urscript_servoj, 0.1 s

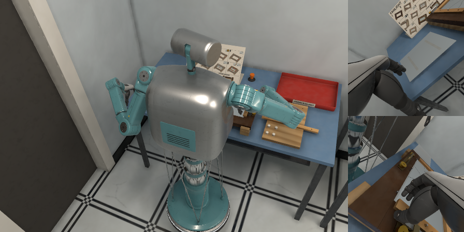R joints 35 51 -57 99 88 -58 -63, 366 -198 94, 0 0 -100, -1 100 0, 37, tips 15 21 125, 21 72 125, 4 73 125. L joints -33 9 71 130 66 -89 -38, 151 490 196, 0 0 -100, -100 0 0, 96, tips 15 12 123, 21 -106 124, 4 -106 125. Torso joints 426. Base. Camera -904 -436 1401, 60 36 -72, 42 -90 -9
servoj([0.6089, 0.8951, -1.0030, 1.7212, 1.5357, -1.0085, -1.0928]) # right
rq_move(158) # right
set_thumb([0.015, 0.021, 0.125]) # right
set_index([0.021, 0.072, 0.125]) # right
set_middle([0.004, 0.073, 0.125]) # right
servoj([-0.5708, 0.1518, 1.2369, 2.2716, 1.1596, -1.5545, -0.6643]) # left
rq_move(0) # left
set_thumb([0.015, 0.012, 0.123]) # left
set_index([0.021, -0.106, 0.124]) # left
set_middle([0.004, -0.106, 0.125]) # left
set_torso([0.426])
set_base([0.000, 0.000, 0.0000])

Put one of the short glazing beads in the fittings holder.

servoj([0.5982, 0.8833, -1.0074, 1.6981, 1.5303, -0.9953, -1.1124]) # right
set_middle([0.004, 0.072, 0.125]) # right
set_base([0.000, 0.000, 0.0001])
